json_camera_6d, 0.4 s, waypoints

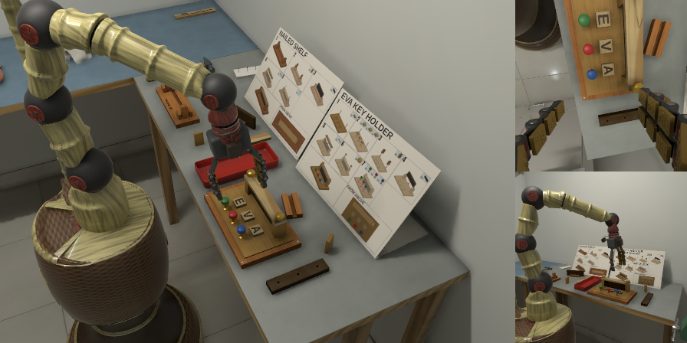R -43 39 1220, 15 76 64, 93 -33 17, 101. Base. Camera 1073, 0 -74 -68
{"arm": {"position": [-0.043, 0.039, 1.220], "rotation": [-0.339, -0.564, 0.753, 0.928, -0.330, 0.170], "gripper": 0.101}, "base": [0.000, 0.000, 0.000]}

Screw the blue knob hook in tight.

{"done": true}
